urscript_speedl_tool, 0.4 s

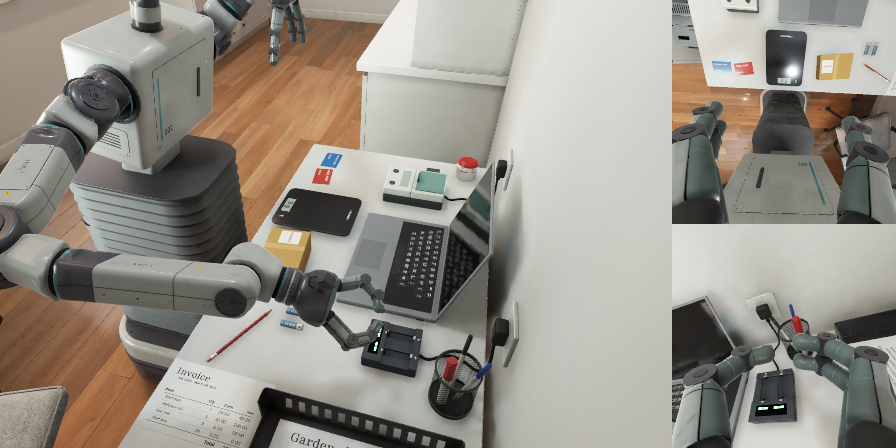R 76 593 473, 93 32 -16, -24 25 -94, 17, tips 0 -18 129, 12 16 130, -12 17 130. L -107 330 1011, 0 100 0, -28 0 -96, 126, tips 0 75 145, 12 -74 147, -12 -74 147. Camera 1545, 0 64 77, 100 0 0

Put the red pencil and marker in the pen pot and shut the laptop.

speedl(in_tool([-0.096, 0.044, -0.073, -0.40, -0.51, 0.83]), a=5) # right
rq_move(220) # right
set_thumb([0.000, 0.000, 0.000]) # right
set_index([0.000, 0.000, 0.000]) # right
set_middle([0.000, 0.000, 0.000]) # right
speedl(in_tool([-0.001, 0.000, 0.000, 0.00, 0.00, 0.00]), a=5) # left
rq_move(0) # left
set_thumb([0.000, 0.000, 0.000]) # left
set_index([0.000, 0.000, 0.000]) # left
set_middle([0.000, 0.000, 0.000]) # left
